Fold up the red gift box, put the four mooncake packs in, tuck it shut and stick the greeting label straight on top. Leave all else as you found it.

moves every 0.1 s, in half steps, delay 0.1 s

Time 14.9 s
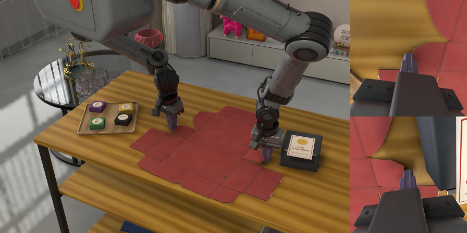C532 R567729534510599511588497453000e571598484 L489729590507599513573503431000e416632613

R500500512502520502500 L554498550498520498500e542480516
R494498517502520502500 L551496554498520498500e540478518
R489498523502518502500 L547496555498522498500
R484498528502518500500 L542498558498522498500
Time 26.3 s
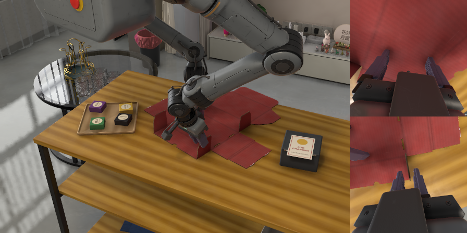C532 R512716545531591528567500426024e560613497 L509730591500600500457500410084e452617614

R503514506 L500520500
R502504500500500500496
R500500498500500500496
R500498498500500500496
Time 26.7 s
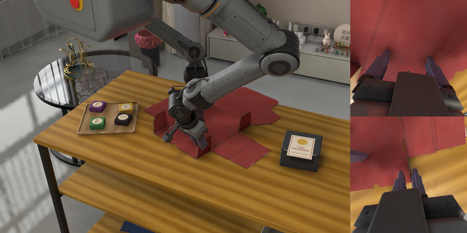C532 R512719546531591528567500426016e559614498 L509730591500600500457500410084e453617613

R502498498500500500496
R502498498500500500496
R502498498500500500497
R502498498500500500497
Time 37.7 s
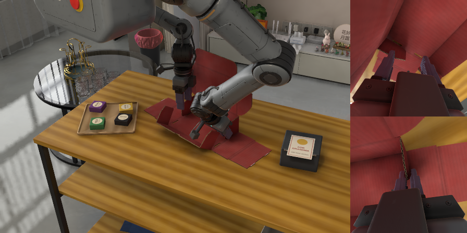C532 R537726569542582538567500426013e555619495 L499714606501600502457502410061e440609632

R486464484500500502500
R474436470497500504500
R465440463488500512500
R459456462481500522500e496506429
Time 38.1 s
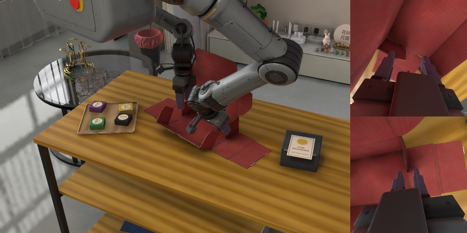C532 R533716564540584536567500426024e558616491 L499714606501600502457502410061e440609632

R461466460476500525500
R463472462476500525500
R465478463476500525500
R469482463477500523500e440546482
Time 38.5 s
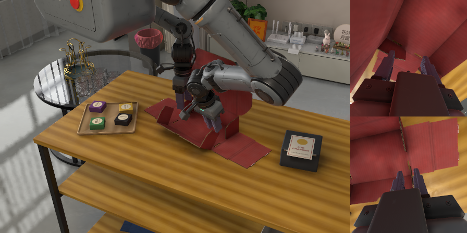C532 R524709556522595521568500426024e553621475 L499714606501600502457502410061e440609632

R483506475484500516500e464528501
R495532493491500507496
R498538502495500503500
R499530504
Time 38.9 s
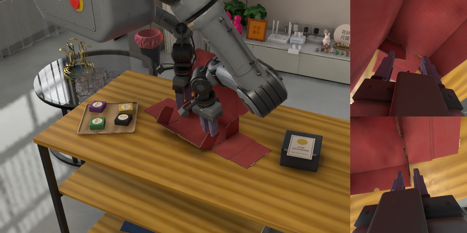C532 R520712552513599511568500426024e544628474 L499714606501600502457502410061e440609632

R502516502
R500504502500500500496
hold
R500500500500500500496
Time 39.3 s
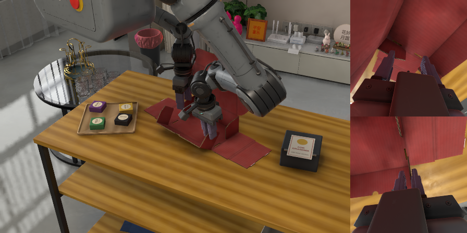C532 R520715553512599511568500426016e544628475 L499714606501600502457502410061e440609632

hold
R502500498500500500497
hold
R500500498500500500497
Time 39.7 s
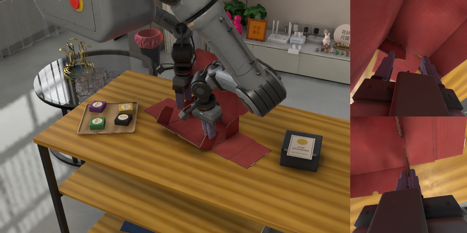C532 R520715553512599511568500426007e544628475 L499714606501600502457502410061e440609632

R500500500
hold
R509504507495500505500
R520508517490500513500
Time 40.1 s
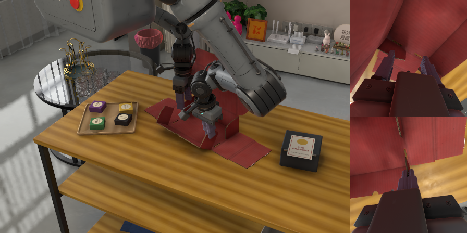C532 R520715553512599510568500426003e544628475 L499714606501600502457502410061e440609632

R525512522486500514500
R525516522486500514500
R524518519486500516500
R524520519486500516500
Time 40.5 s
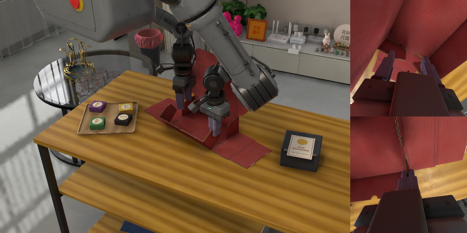C532 R525716557500600499568500426003e542630485 L499714606501600502457502410061e440609632

R522524519488500514500
R520526517488502514500
R516530512486500514500
R514532512488500512500
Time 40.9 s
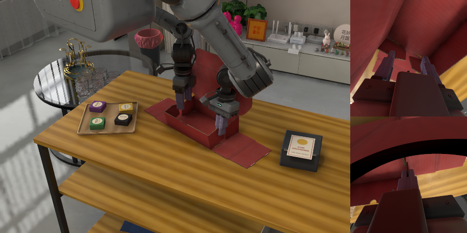C532 R530720562487598488568500426003e542629499 L499714606500600502457502410061e440609632

R505524505493502507500
hold
R499512496
hold
hold
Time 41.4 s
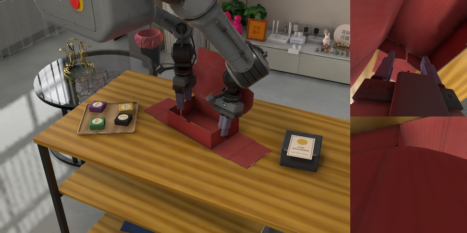C532 R532722564481597483568500426003e541627508 L499714606500600502457502410061e440609632

L496512501485508506500
L496508501476516511500
L494510503481526509500
L494512501489534505500
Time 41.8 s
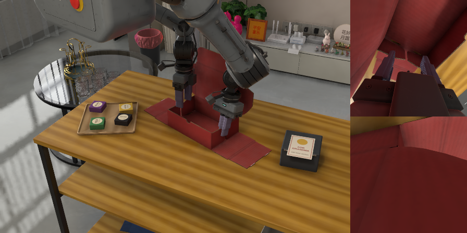C532 R532722564482597483568500426003e541627508 L498713607496600493451492413060e441608632

L494514501496538501500
L494516499498538500500
L496522497505528495500
L499528496510516487500
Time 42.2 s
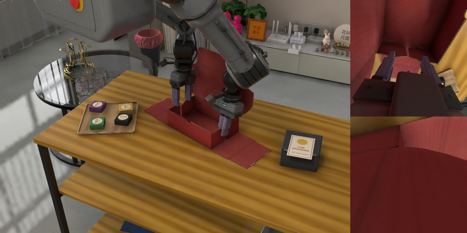C532 R532722564482597483568500426003e541627508 L497713608494600495430492429060e442606633

L499526496508508489500
hold
R497510494500500500500
hold
hold
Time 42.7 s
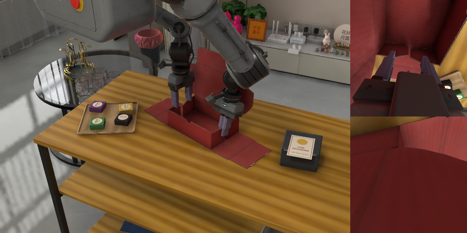C532 R532722564481597483568500426003e541627508 L497714608500600501427501432060e440606634

R495508491500500500509
hold
hold
hold
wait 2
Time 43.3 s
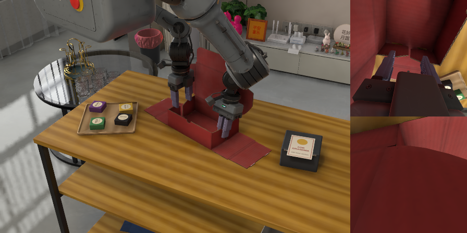C532 R531723563481597483568500427012e541627507 L497714608501600501427501432060e439606634

R502496500500500498506
R502462500e519488495
R502426500502500500496e557458496
R509432493505500495500e569450483
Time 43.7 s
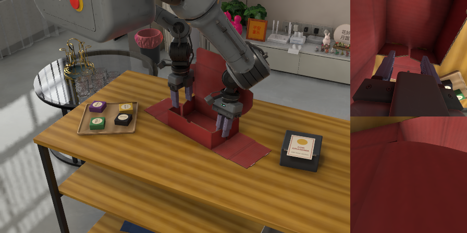C532 R531720563482597484568500426018e542626507 L497714608501600501427501432060e440606634

R516458484510498487500e550470461
R519482480517496482500
R525496481521496477500
R527502480524496475496
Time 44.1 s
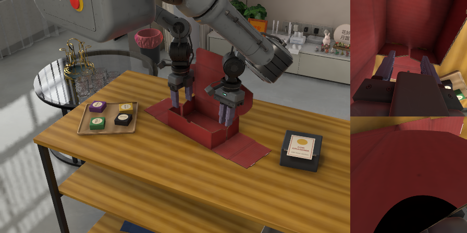C532 R535709562491599492569500428014e554619499 L497714608501600501427501432060e439606634

R527502482524496475500
R531504480524496475497
R534506476522494475500
R539510467514494484497
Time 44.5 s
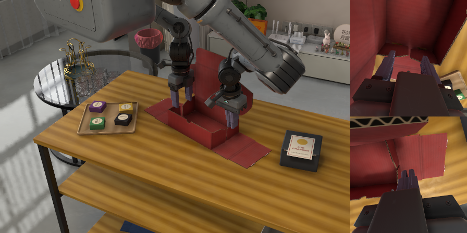C532 R541709558511599510571499430004e557618482 L497714608501600501427501432060e440606634

R541516463507496495500
R551528455495496505500e516476474
R558538446486494514500e515480492
R567542441483494518500e512486502
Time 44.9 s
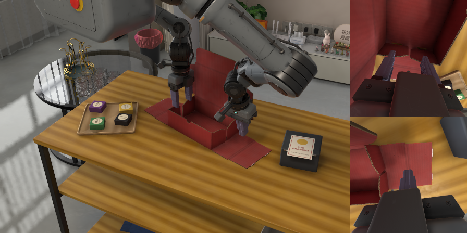C532 R550713550516598514574498432000e560613472 L497714608501600501427501432060e440606634

R565544438481494520500
R549544450484494516500
R530542470491496509500
R514530484495500505500
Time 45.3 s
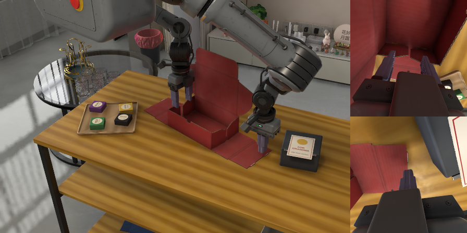C532 R564723538502600502577500436000e562611473 L497714608500600501427501432060e439606634

R505512493498500502500
hold
hold
hold
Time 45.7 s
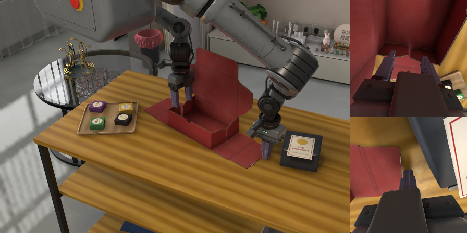C532 R566727536500600500577500437000e561612475 L497714608501600501427501432060e440606634

hold
hold
R499500496
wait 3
R500516498
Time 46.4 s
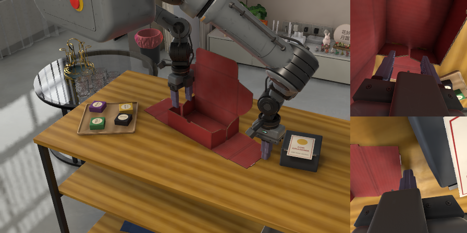C532 R565727536500600500577500437000e561612475 L497714608501600501427501432060e440606634

R498530500
R491522509
R486506514500500498500
R488494514510500487500
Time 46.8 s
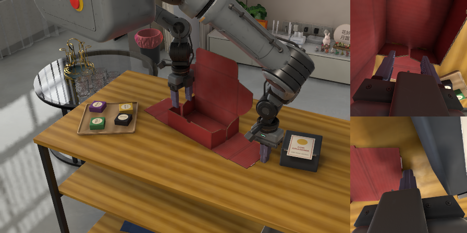C532 R564731537500600500577500436000e559614477 L497714608500600501427501432060e440606634

R491486509521500477500
R488482511528500476500
R486480510527500478500
R482480512520512489500e500490468 L496522497
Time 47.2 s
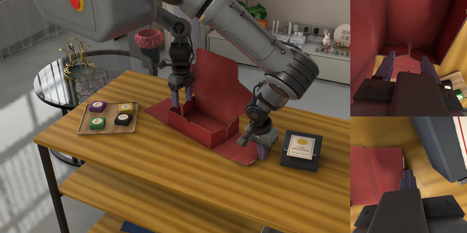C532 R564728538518597514576495435000e559613468 L497714608500600501427501432060e440606634

R480478513514526504500
R480478515518526517500
R480478515523518523500
R477474519525508524500
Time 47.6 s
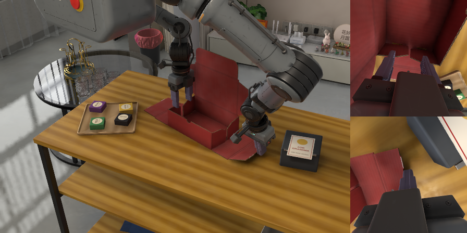C532 R562723539518596523564506423000e559611462 L497714608500600501427501432060e440606634

R472472524525500524540
R475484523519496521540
R477498517516492516540
R484506512512490514540
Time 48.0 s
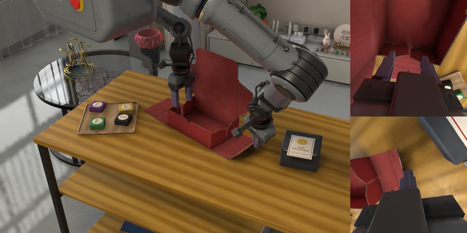C532 R559719543504593537561527426000e559608457 L497714608501600501427501432060e440606634

R487508508511490512540
R484520514509494509533
R481528518505498505500
R477498523504502499500
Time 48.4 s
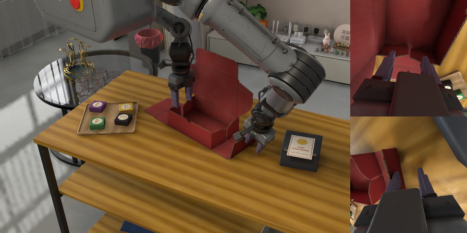C532 R556722546495590544563537431044e559609457 L497714608501600501427501432060e440606634

R474464525505504497500
R471450532507504495500e507488495
R464452541507502493500
R459460551503504490500
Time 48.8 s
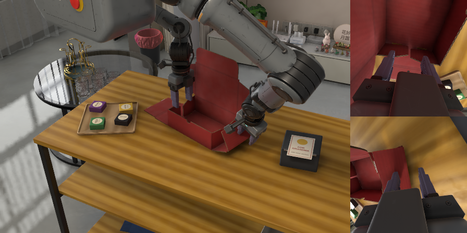C532 R550715552499588547563537432044e558609457 L497714608500600500427501432061e440606634

R454472554502504486500
R454484554501504482500
R457494547497506479500
R464502541495504479500
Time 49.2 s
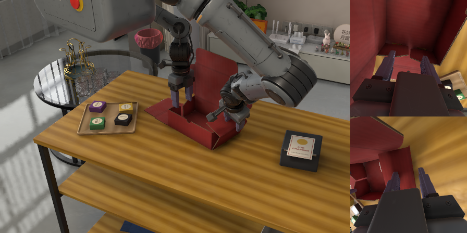C532 R540709564511587548565530430044e556614462 L497714608500600500427501432060e440606634

R469508536493502481500
R485510522493502481500
R498512512495502479500e495512538
R505520507497502477500
